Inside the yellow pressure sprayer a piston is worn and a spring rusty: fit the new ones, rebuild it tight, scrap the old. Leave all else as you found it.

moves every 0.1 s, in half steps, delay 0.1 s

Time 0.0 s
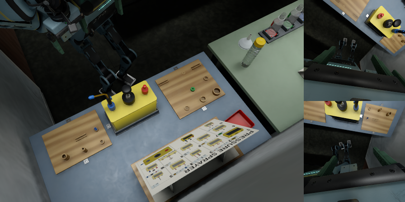C566 R430666379500600499439499420110e356632380 L481660420501600500439500421110e516632483

hold
R500494500 L498494500e509516483
R498480502e497478506 L498480502e517532462
R498468500e495464510 L500470500e515524463
R500470500e497464506 L502472500e504498482
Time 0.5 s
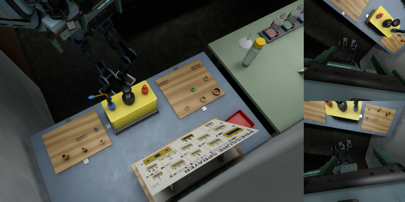C566 R430662379500600499439499421110e356627381 L481656420500600499439500421110e518636478

R502486500e500478502 L502488500e501492494
R502500500
L502502498
hold
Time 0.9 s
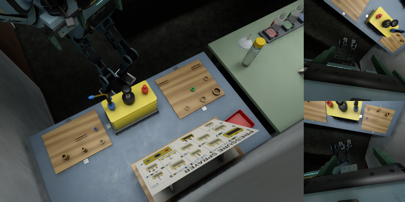C566 R430661379500600499439499420110e356625381 L481654420500600499439500421110e518636477

hold
hold
B503500494
B509500481
B517500464
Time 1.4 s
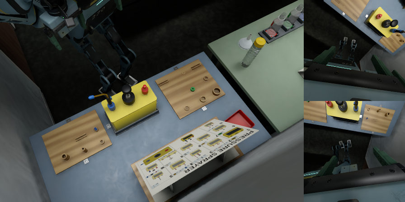C566 R429660378500600499438499421110e355625382 L481654419501600499438500422110e519635474

B525500450
B530500439
B533499433
B533499432
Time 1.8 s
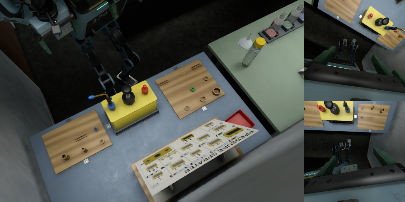C566 R421660371500600499427499432110e347625387 L478654403500600499426500432110e525636449

R498500498 B531499436
B526500444
B520500457
B513500473
